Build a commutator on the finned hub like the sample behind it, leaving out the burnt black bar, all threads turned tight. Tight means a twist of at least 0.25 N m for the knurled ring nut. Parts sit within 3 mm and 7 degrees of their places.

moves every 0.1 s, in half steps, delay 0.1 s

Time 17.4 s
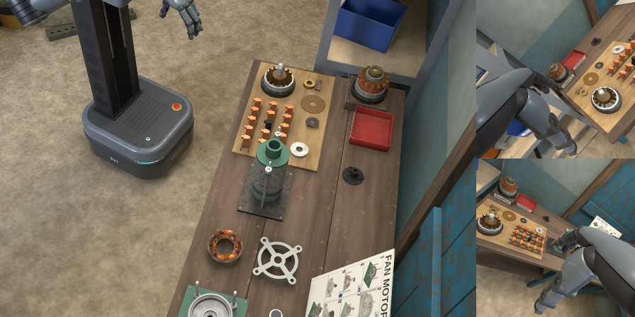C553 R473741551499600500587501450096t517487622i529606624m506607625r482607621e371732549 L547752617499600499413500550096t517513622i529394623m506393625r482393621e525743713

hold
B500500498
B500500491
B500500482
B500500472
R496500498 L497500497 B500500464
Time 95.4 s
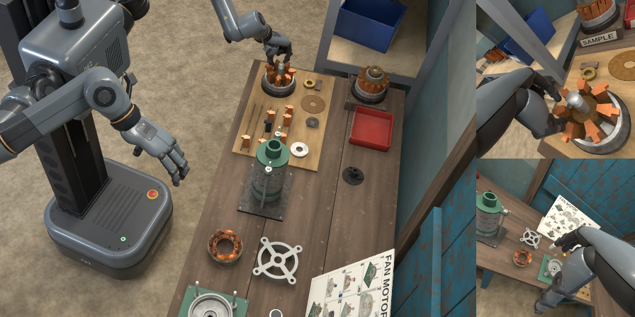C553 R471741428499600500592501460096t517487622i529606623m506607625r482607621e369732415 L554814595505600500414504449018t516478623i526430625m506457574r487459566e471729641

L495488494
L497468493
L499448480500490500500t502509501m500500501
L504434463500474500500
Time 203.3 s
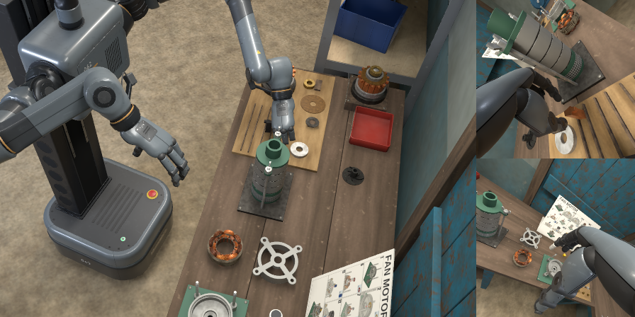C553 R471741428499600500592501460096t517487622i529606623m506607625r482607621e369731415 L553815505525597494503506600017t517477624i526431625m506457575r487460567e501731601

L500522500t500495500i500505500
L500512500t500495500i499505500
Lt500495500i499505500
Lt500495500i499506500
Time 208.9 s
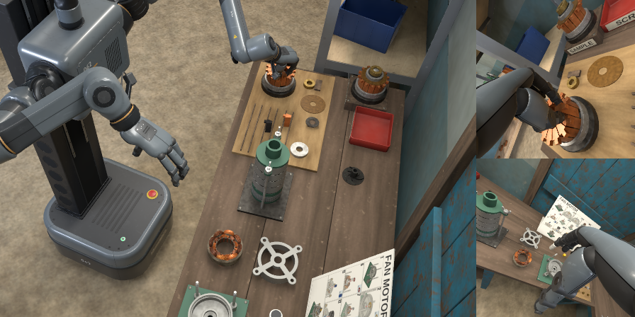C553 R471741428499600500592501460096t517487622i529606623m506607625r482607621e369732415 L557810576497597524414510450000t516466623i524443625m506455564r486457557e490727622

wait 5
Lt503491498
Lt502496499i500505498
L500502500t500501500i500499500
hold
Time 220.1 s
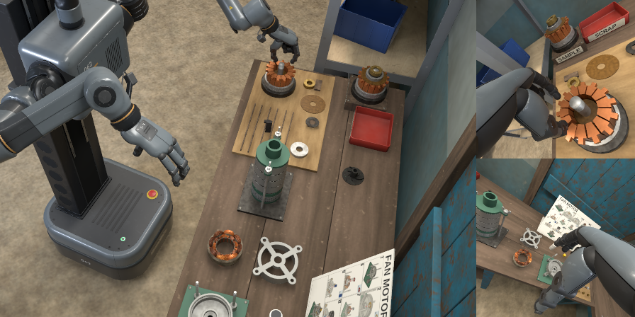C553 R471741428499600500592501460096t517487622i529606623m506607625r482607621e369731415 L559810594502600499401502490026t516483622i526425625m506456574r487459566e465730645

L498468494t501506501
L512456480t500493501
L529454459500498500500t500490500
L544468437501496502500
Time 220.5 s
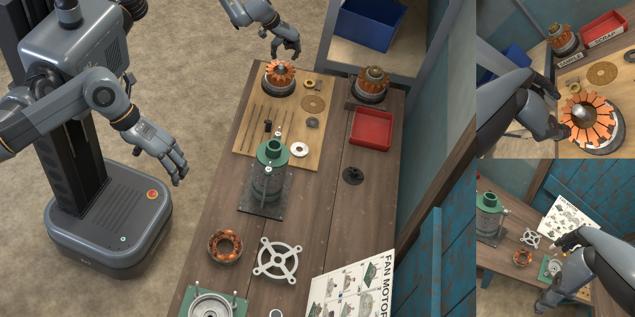C553 R471741428499600500592500460096t517487622i529606623m506607625r482607621e369731415 L559804592502600499401502490034t517491624i526425625m506456575r487459567e464729645

L555488422
L558508415501496502500
L554524421503494500500t499499500e579500429
L544546434502496499500
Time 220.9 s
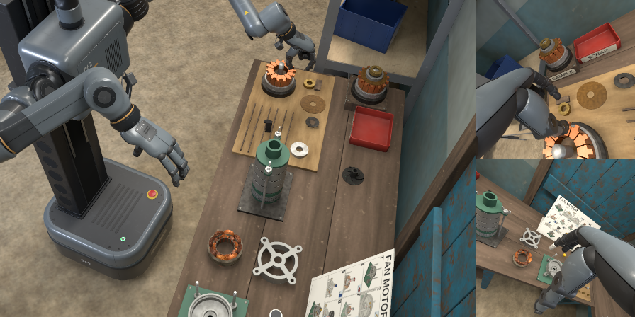C553 R471741428499600500592501460096t517487622i529606623m506607625r482607621e369731415 L571802574500600499401500486026t517483623i526425625m506456575r487459567e479729634

L534570450500496500500
L520584471500496500500
L510582487500496500500
L503566497
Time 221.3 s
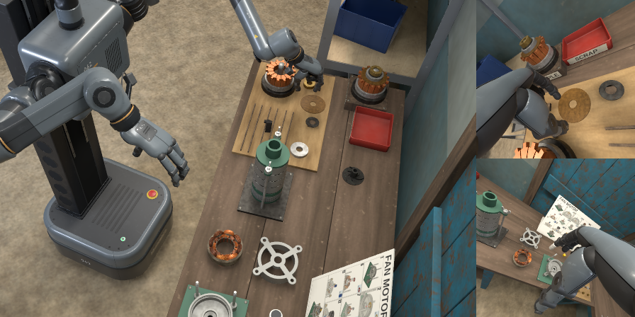C553 R471741428499600500592500460096t517487622i529606623m506607625r482607621e369731415 L577814565500600500401500484025t517482623i526425625m506456575r487459567e492733622

L500544500
L498522501
L497508500
hold
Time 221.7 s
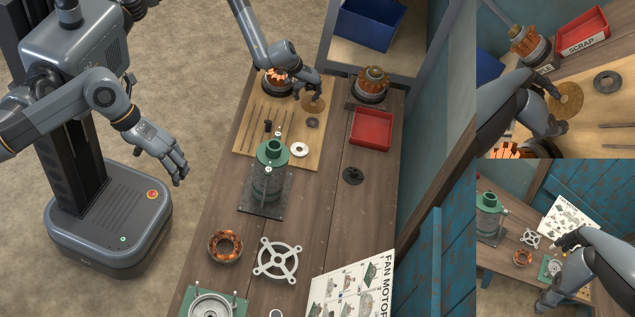C553 R471741428499600500592501460096t517487622i529606623m506607625r482607621e369731415 L578825564500600500402500483025t516482623i526425625m506456575r487459567e495738619

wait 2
Lt500502501i500497501
Lt500510502i501488502
Lt500521501i502478501
Lt501525498i503476498
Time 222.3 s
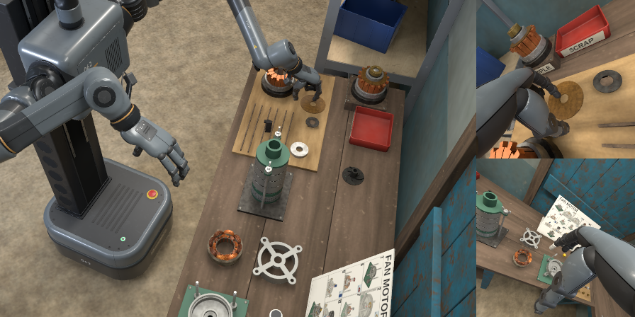C553 R471741428499600500592501460096t517487622i529606623m506607625r482607621e369731415 L577825564500600500402500483035t516488625i527418627m506456575r487459567e494738619

Lt501521496i502481496
hold
hold
hold
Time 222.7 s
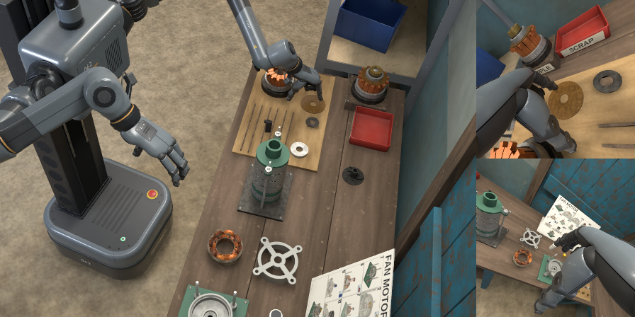C553 R471741428499600500592501460096t517487622i529606623m506607625r482607621e369731415 L577825564500600500402500483067t517511622i529399625m506456575r487459567e494738619

Lt500501500
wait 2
Lt500498501i500498500
Lt500486502i500504500
Lt500483500i499510500
Lt500484497i499512499
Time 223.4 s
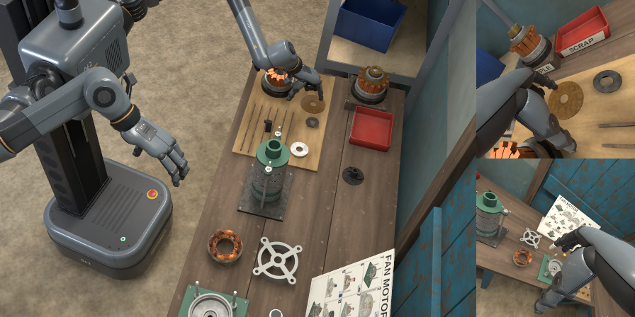C553 R471741428499600500592501460096t517487622i529606623m506607625r482607621e369731415 L577825564500600500402500483061t517506623i528401625m506456575r487459567e494738619

Lt500489491i499511494
Lt500488486i499511488
Lt500489487i499512485
Lt500493492i499510489
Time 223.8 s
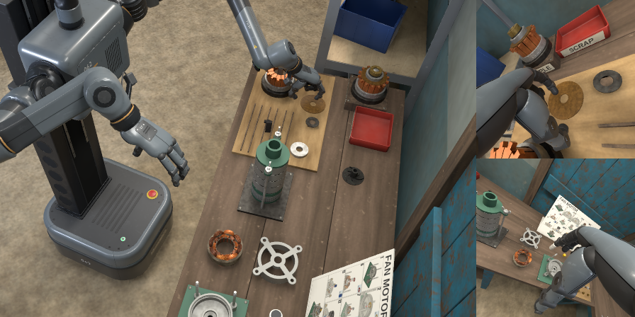C553 R471741428499600500592501460096t517487622i529606623m506607625r482607621e369731415 L577825564500600500402500483035t517488613i527418617m506456575r487459567e494738619

Lt500499500i500501500m500500499r500500499
Lt500500499i500500499m500499500r500501500
Lt500498499i500502498m500499500
Lt500495498i499506496m500500499r500500499
Lt500498499i500500499m500501500r500499500
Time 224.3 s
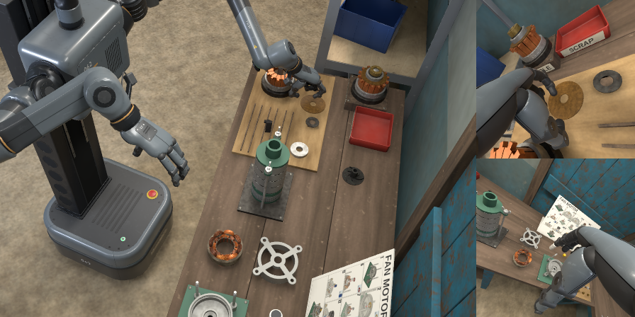C553 R471741428499600500592501460096t517487622i529606623m506607625r482607621e369731415 L577825564500600500402500483028t517484608i527424610m506456575r487460567e494738619

Li500501500
Lt500501500i500499500m500500501r500500501
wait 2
L502522499e507504489
L500540497
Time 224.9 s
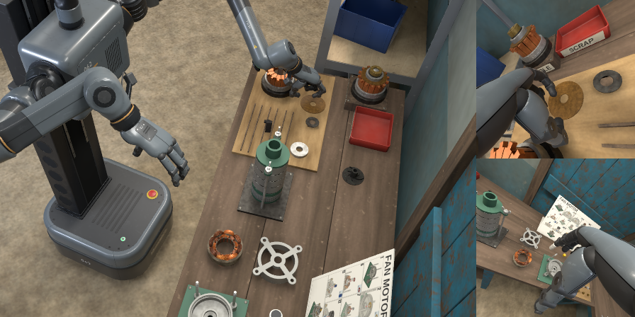C553 R471741428499600500592501460096t517487622i529606623m506607625r482607621e369731415 L577825564500600500402500483025t517482607i527426608m506456575r487460567e494738619

L500540497
L500528500
L500516500
L500508500
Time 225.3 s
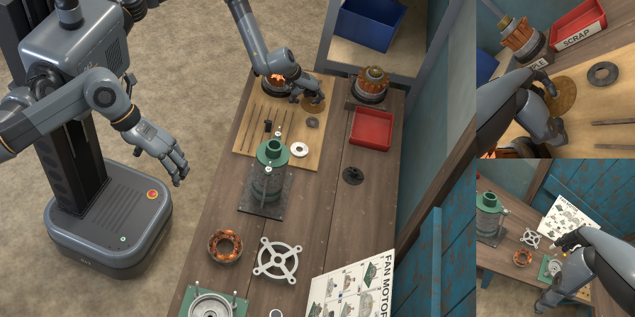C553 R471741428499600500592501460096t517487622i529606623m506607625r482607621e369731415 L578833564500600500402500483025t517482607i527426608m506456575r487460567e496741617

Li500500501
hold
hold
Lt500495501i500504501
hold
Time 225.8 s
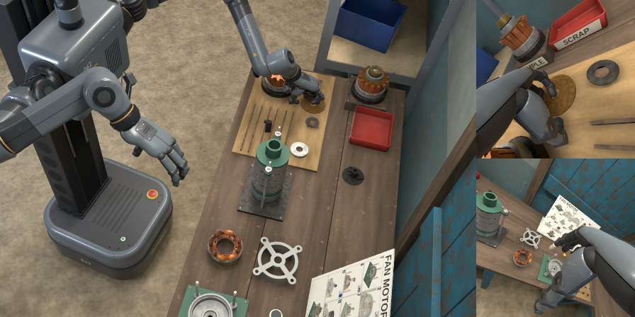C553 R471741428499600500592501460096t517487622i529606623m506607625r482607621e369731415 L578833564500600500402500482024t517482607i526426608m506456575r487460567e496741617

Lt500496500i500505500
Lt500497500i500505500
Li500505500
Lt500498500i500505500
